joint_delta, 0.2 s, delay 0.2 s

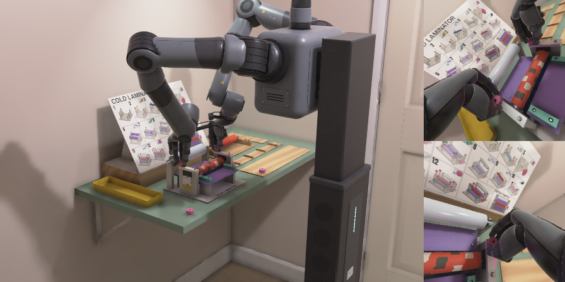R joints 107 29 -132 111 -124 59 -32, 446 -121 123, 0 0 -100, 87 -48 0, 18, tips 17 28 124, 25 63 125, 6 63 124, -14 43 57. L joints 85 59 -132 122 -5 -37 115, 446 88 123, 0 0 -100, -87 49 0, 18, tips 17 -29 123, 25 -64 125, 6 -62 124, -14 -43 56. Torso joints 761. Base. Camera -740 1518 799, 56 -77 -31, -80 -59 0

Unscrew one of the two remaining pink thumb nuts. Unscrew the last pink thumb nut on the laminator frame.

R459496552409679597555511t500494500i501507500m500507500r500499501 L494539523424389756373511t500506500i501494500m500493500r500501502 T498 B500500500
